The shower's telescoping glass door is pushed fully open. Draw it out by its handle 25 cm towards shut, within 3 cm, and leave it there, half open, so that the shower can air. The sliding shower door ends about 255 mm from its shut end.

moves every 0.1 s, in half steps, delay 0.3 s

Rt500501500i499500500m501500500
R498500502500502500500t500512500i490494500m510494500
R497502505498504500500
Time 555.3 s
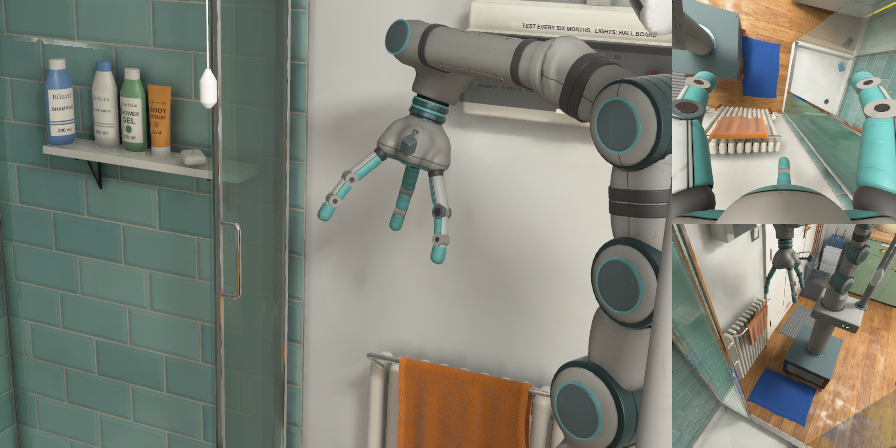C518 R526619615470595487430487570184t500394679i591553679m409553679e594556529

R491504507496508503500t500510499i491495499m509495499
R488508514497514505500t500507499i491495499m509495499
R483512519495520505500t500506500i490494500m510494500
R477514522493524505500t500506500i490494500m510494500
R474516526493528507500t500506500i489494500m511494500
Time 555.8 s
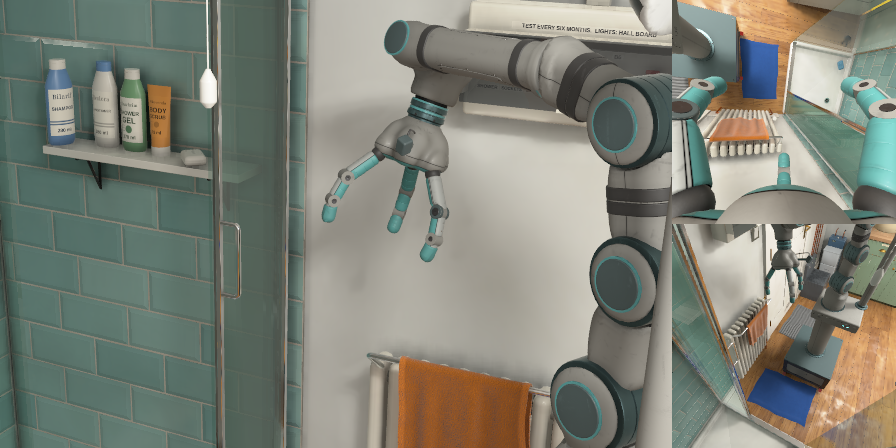C518 R524620617468594487435488575161t500409679i578545679m422545679e593556530

R472518529493530509500t500507500i490494500m510494500
R470520531491532509500t500508500i490494500m510494500
R468518531491532509500t500509500i490494500m510494500
R468518531491532509500t500509500i490494500m510494500
R468520529491534507500t500509500i490494500m510494500
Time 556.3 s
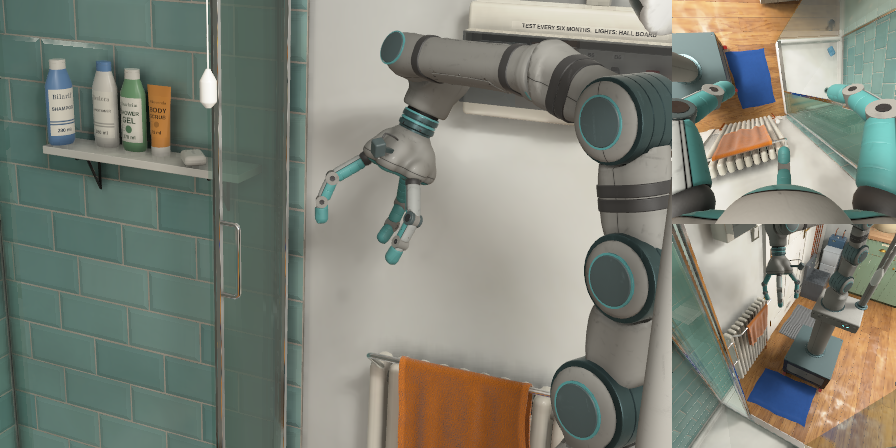C518 R517625624459590490458491590130t500420679i562536679m438536679e590557535

R470520529491534507500t500509500i490494500m510494500
R468518529491532509500t500509500i490494500m510494500
R468520529491532509500t500512500i490494500m510494500
R468520529493534509500t500512500i489494500m511494500
R468520529491534509500t500512500i489494500m511494500
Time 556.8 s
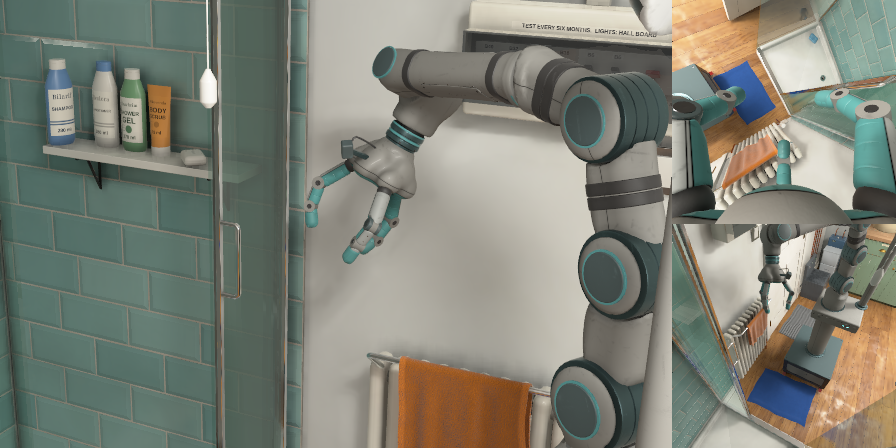C518 R507630633450586496489498599097t500434679i547527679m453527679e587558540

R468520529491532509500t500512500i490494500m510494500
R468520529491532509500t500512500i495497500m505497500
R468518529493534509500t500512500i496498500m504498500
R468520529493534509500t500505500i499499500m501499500
R468520527491534509500t500506498i489493496m511493496
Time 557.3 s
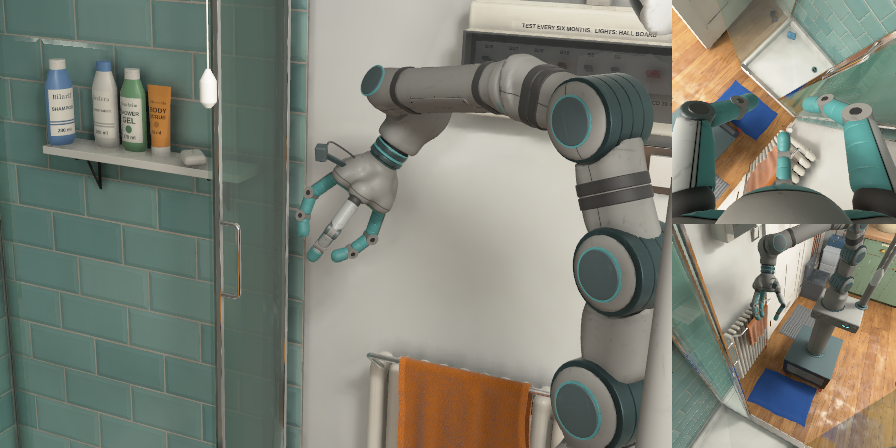C518 R499635641444583505517506598064t500452679i533519679m467519679e585559543

R468520527491534507500t500505500i499500500m501500500
R466520527491532507500t500508497i491495496m509495496
R465522526491532509500t500515495i484491492m516491492
R469520525493532509500t500500501i504502501m496502501
R471518523493530507500t500495503
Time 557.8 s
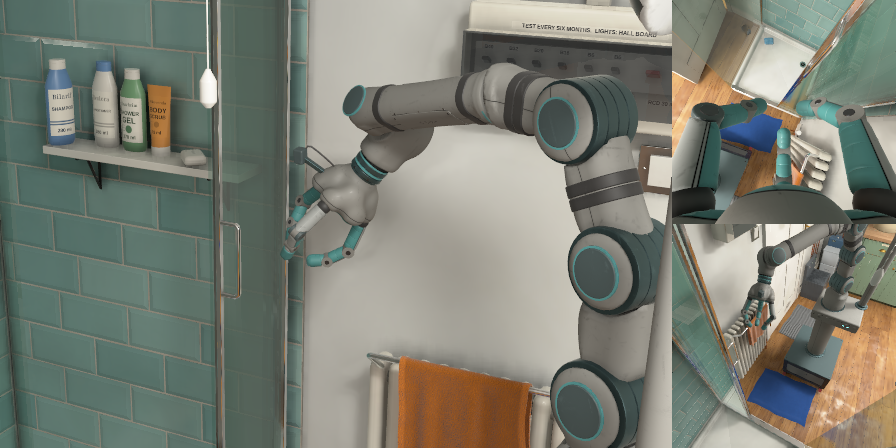C518 R489641650441579517549518585045t500465678i527515677m473515677e580560547

R471518521493528507500
R475516520495524507500
R476514516495522507500i502501501m498501501
R480512513497518505500
R483510509497514505500
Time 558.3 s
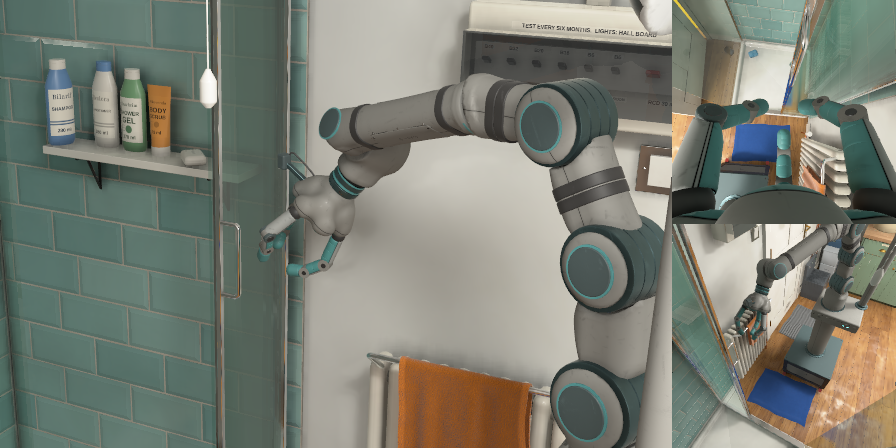C518 R480647657442577527569528567050t500465679i530517678m470517678e575562551

R489508506498510502500
R492504503498508502500
R496502503
hold
hold
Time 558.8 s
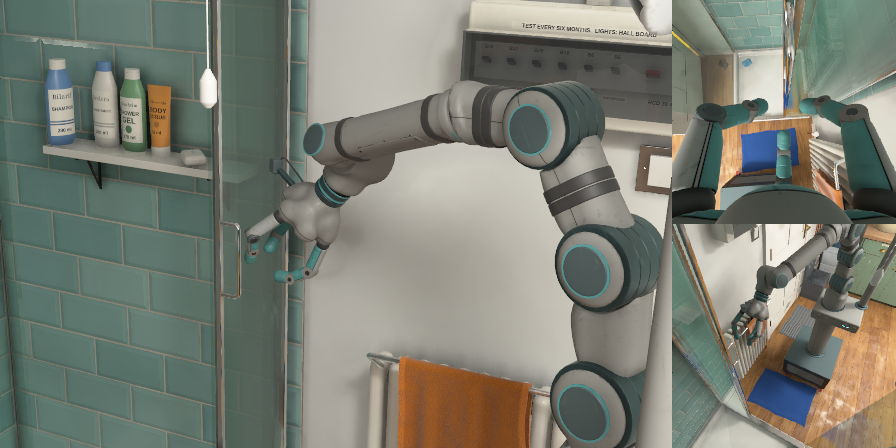C518 R477649659443576532575532557051t500464679i531518679m469518679e573563552

R500500502t500501500i499500500m501500500
R491504507t500505500i496498500m504498500
R480510515
R471516521t500505500i496497500m504497500
R465518526t500505500i496497500m504497500
R463518524t500504500i496498500m504498500
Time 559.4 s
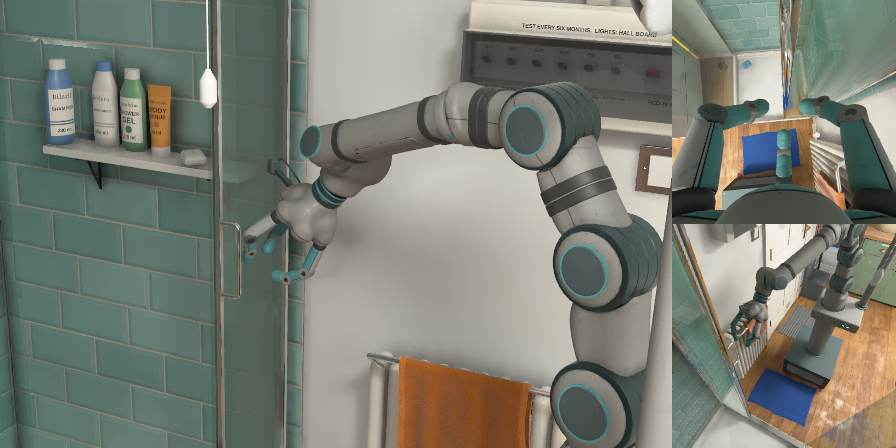C518 R475650660443576532576533557047t500467679i529517679m471517679e572564553

R467518521t500505500i495498500m505498500
R470516519t500505500i495498500m505498500
R476514516i496497500m504497500
R483508511t500505500i496497500m504497500
R491504505t500505500i495497500m505497500
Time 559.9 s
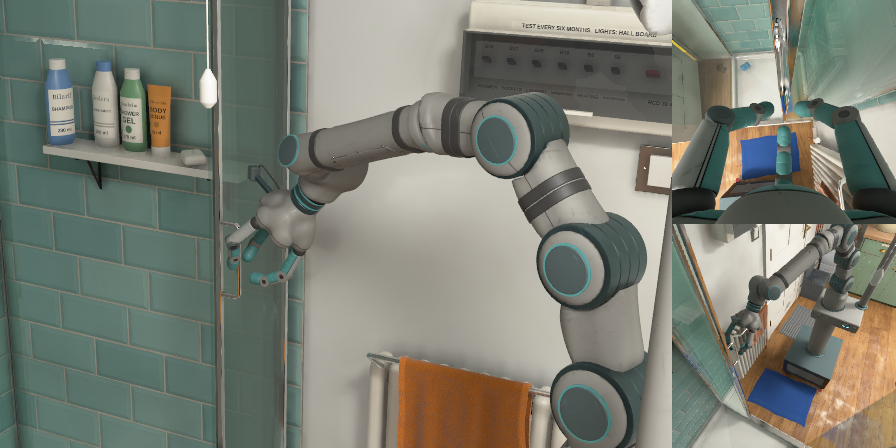C518 R465656667443576532576533556031t500476679i522513679m478513679e563569561

R496502503t500505500i495497500m505497500
R498502500t500505500i495497500m501500500
Rt500505500i495497500m500500499
Rt500505500i495497500
Rt500505500i495497499
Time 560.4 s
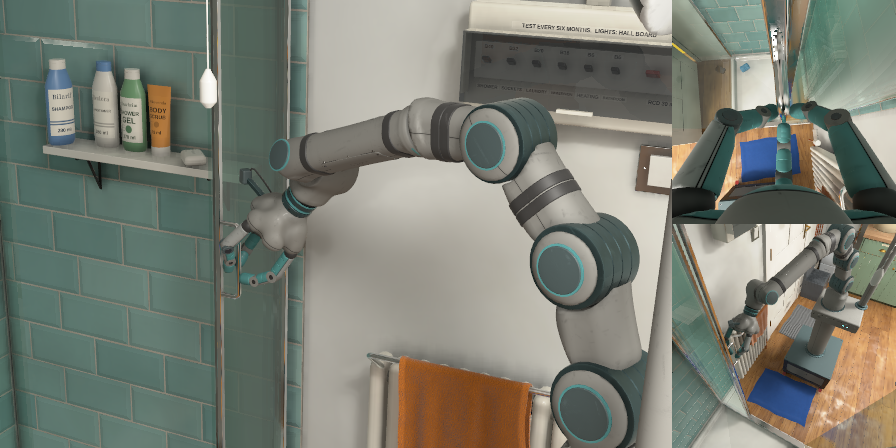C518 R463657669443576532576533556018t500483679i516509679m481511680e561571563

Rt500505500i495497499
Rt500501500i499499500
Rt500510494i487492491m514492492
Rt500519487i475486480m526485483
Rt500526482i467481471m534480474
Rt500523484i470484475m531482478
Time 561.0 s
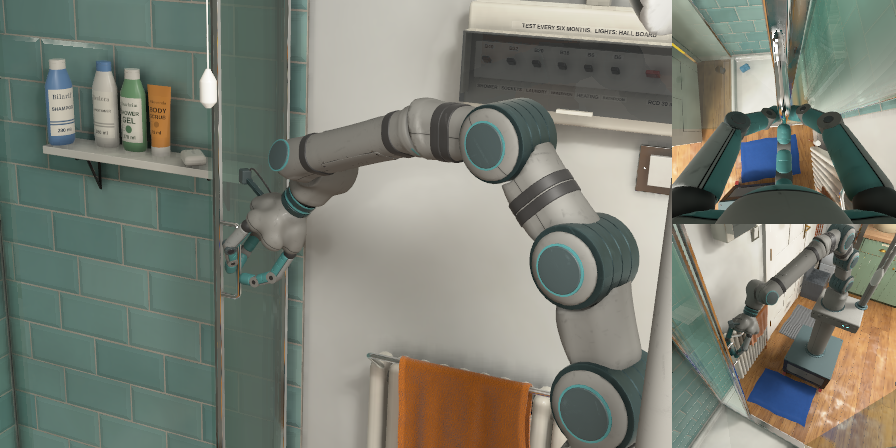C518 R462657669443576532576533557012t500488680i511506680m480512679e561571563

R495498493t500518489i476488482m524486484
R491498483502500502500
R483498466t500518488i474487480m526484482
R476500449t500521486i471484476m528482480
R468500434t500523484i467482472m530481478
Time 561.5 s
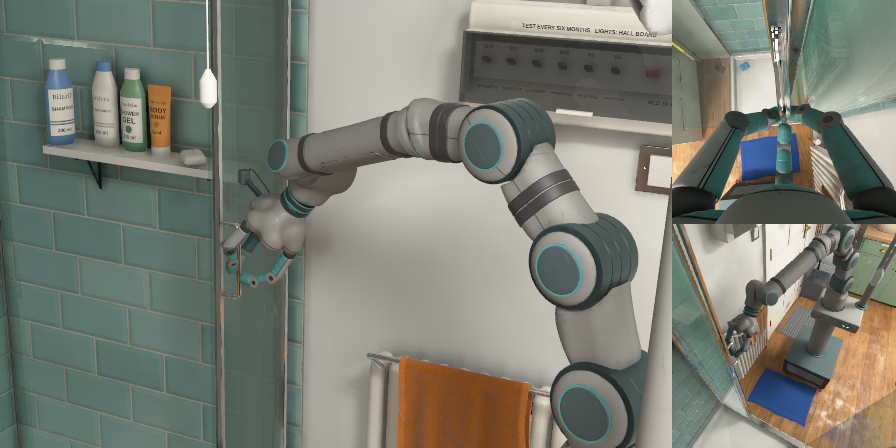C518 R462657668444576532576532556009t500490678i510505679m482512678e561571562

R464500425t500524484i466482471m531480477
R459500417
R458500413
R458500411
R458500413
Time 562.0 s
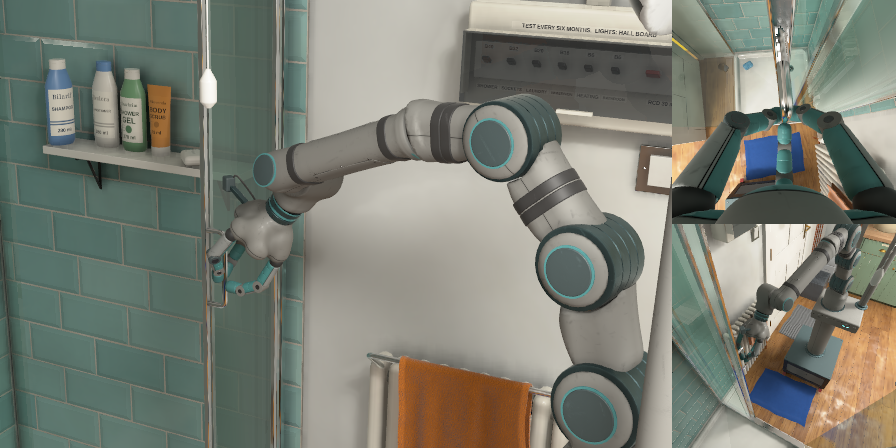C518 R455657653445577532577531556008t500490678i510506679m483511677e562567554

R458500413
R459500415
R461500419
R464500427
R468500438
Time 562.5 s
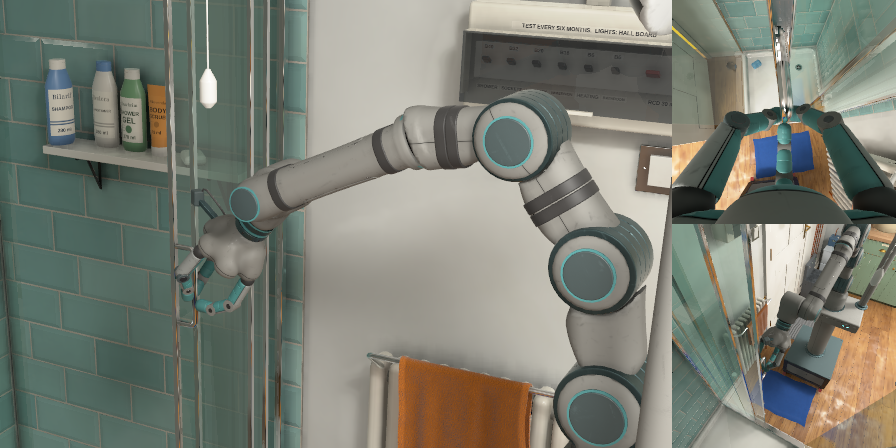C518 R446657633445577533577531556008t500490678i510506679m483511677e563565547

R474500451
R483500466
R489500479
Rt500524483i465483471
Rt500522485i468485474m528483481
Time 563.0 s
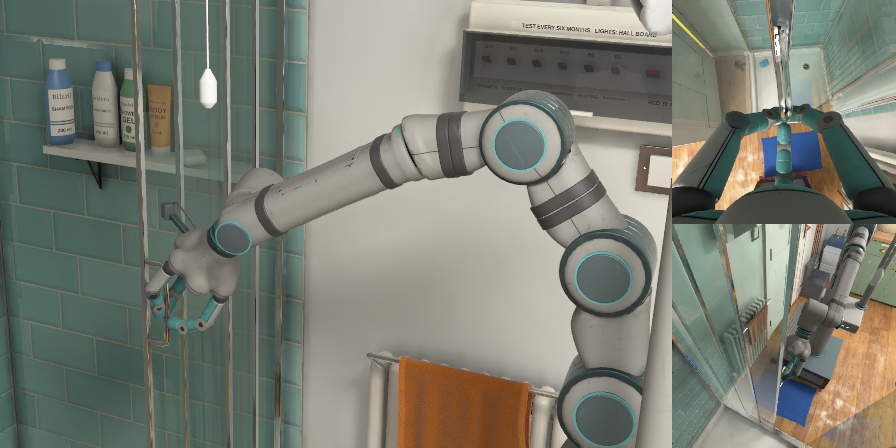C518 R438657615445577532577531556008t500490678i510505679m482511677e563565541

R498500502t500524483i465484471m531481478
hold
Rt500519487i473487479m524486484
Rt500507496i490495494m509495495
R500498500t500499500i501500500m499500500
R504496499t500497500i503502500m497502500
R508494497t500495500i504502500m495503500
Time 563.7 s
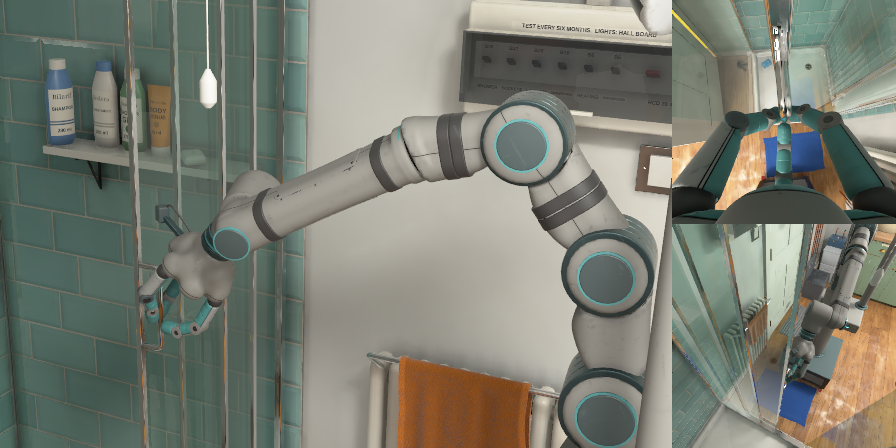C518 R436657612445577532576532556008t500490678i510505679m482511677e563565540

R519490489t500479500i517510499m485509501
R530488481t500471499i529517498m476513502
R546484473t500475500i525515499m482510502
R562482466t500488500i512508500m492504500
R569480461i501501501m502499500
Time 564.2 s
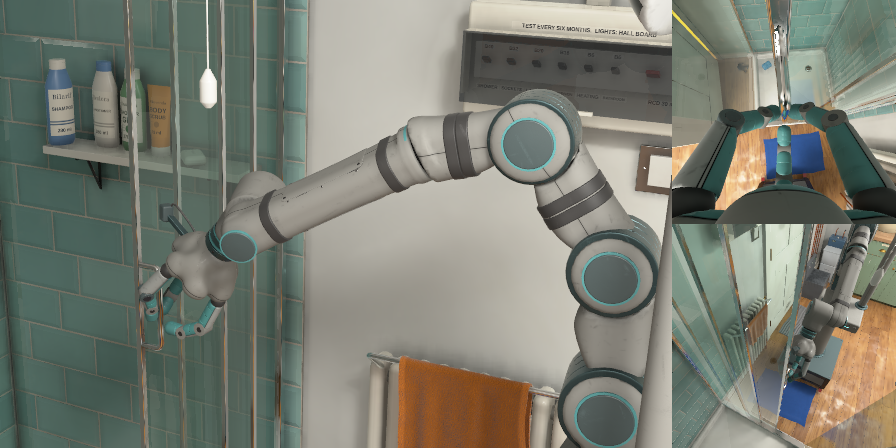C518 R439656610443576533576532557034t500475679i521511679m473516678e568563538

R569480459
R561482464
R550488472
R533494481
R521496489
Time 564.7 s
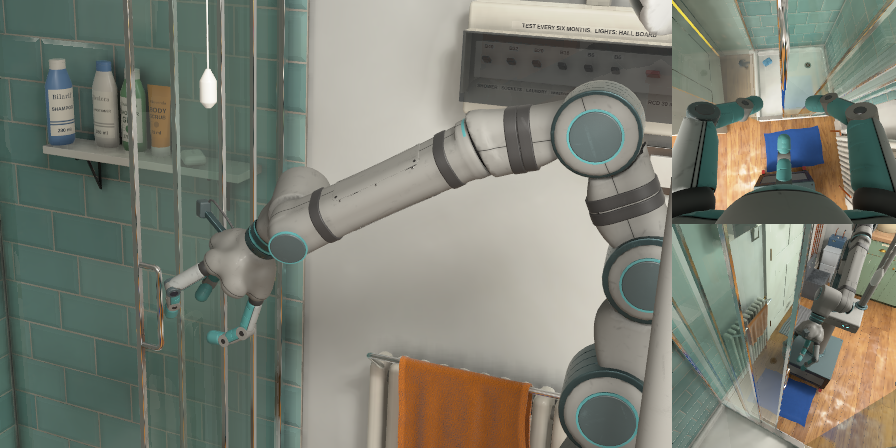C518 R454651601443575533575533557067t500457679i538522679m462522679e584559532

R509498495
hold
hold
hold
hold
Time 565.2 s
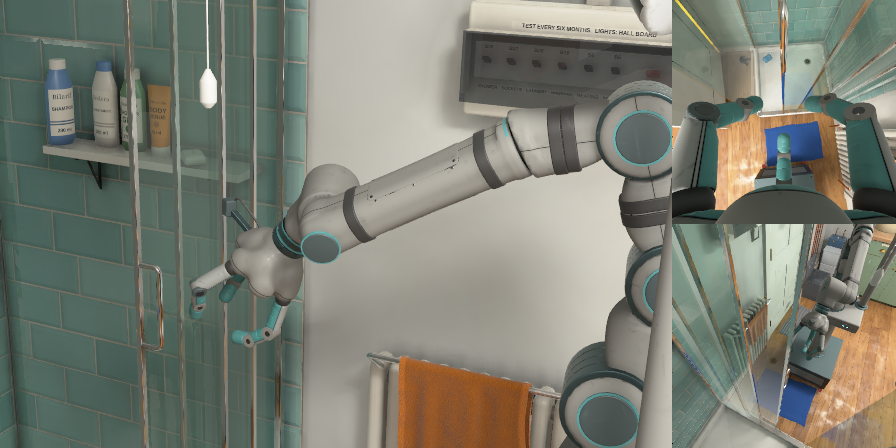C518 R463649597443575533576532557066t500457679i537521679m463521679e594559529

hold
hold
hold
hold
hold
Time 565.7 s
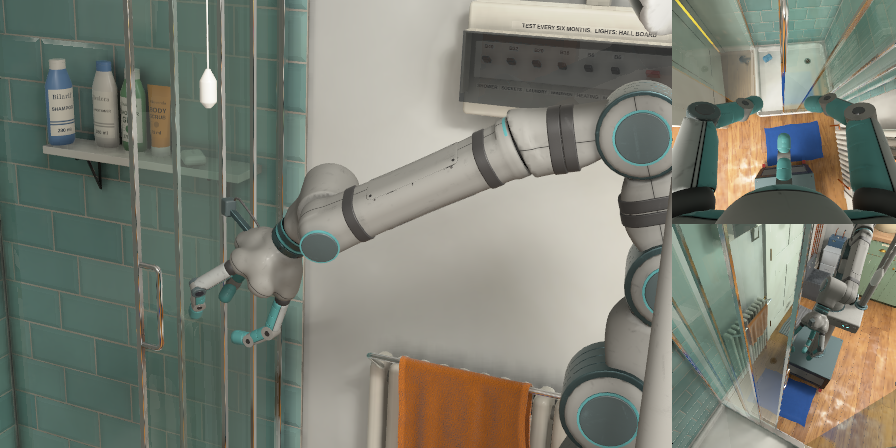C518 R463649597443576533576532557066t500457679i537521679m463521679e594559529

hold
hold
hold
hold
hold
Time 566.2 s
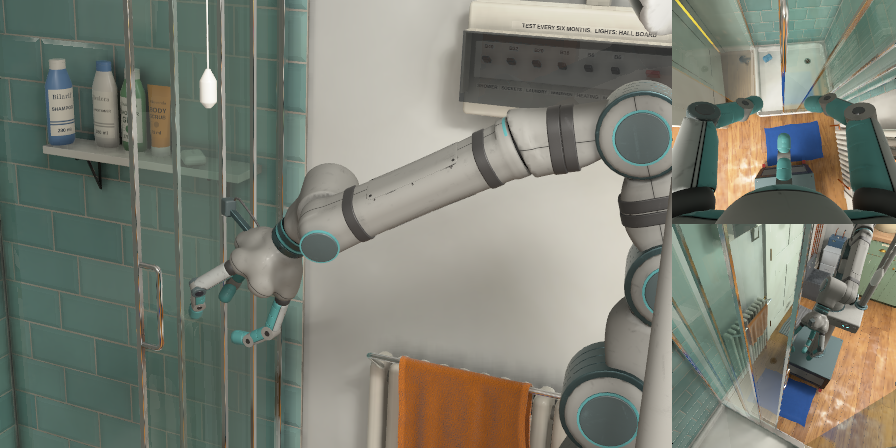C518 R463649597443576533576532557066t500457679i537521679m463521679e594559529

done
